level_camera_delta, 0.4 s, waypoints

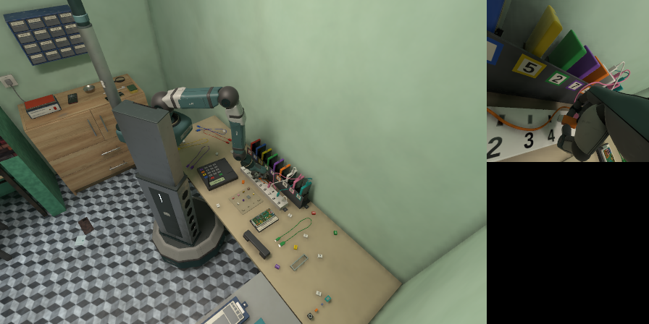R 118 1193 984, 5 99 -10, 99 -6 -9, 5, tips 15 33 106, 18 61 108, 6 45 64. Base. Camera 1249, 1 73 69, 100 -1 0

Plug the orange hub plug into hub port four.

R502504503531539493499t500501499i499499499m501500500 B500500500
